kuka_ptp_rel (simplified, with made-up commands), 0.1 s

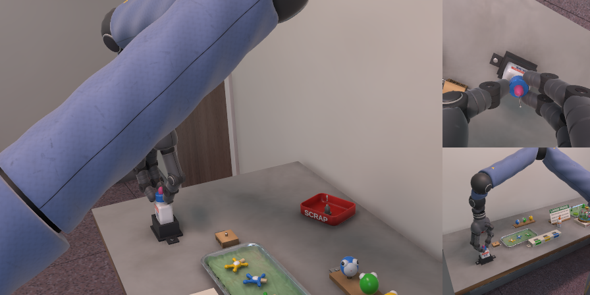R joints 122 20 -112 108 -71 25 98, 701 -2 95, 0 1 -100, 20 98 1, 14, tips 0 -19 175, 15 18 178, -15 18 177. Torso joints 461. Camera -149 -841 638, 73 58 -36, 59 -80 -9

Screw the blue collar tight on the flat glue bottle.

PTP_REL {A1 -0.17, A2 0.07, A3 0.18, A4 0.04, A5 -0.13, A6 -0.04, A7 2.09}
GRIP(0.0)
